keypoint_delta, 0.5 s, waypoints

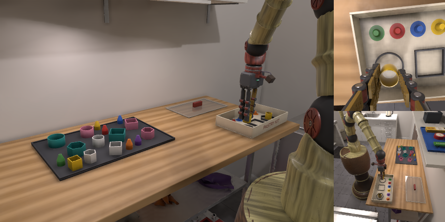R 342 372 1031, 0 100 0, 78 0 63, 32. Base. Camera 446, 1 33 94, 100 -2 0

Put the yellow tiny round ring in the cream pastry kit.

R499533499509501507494501495 B500500500
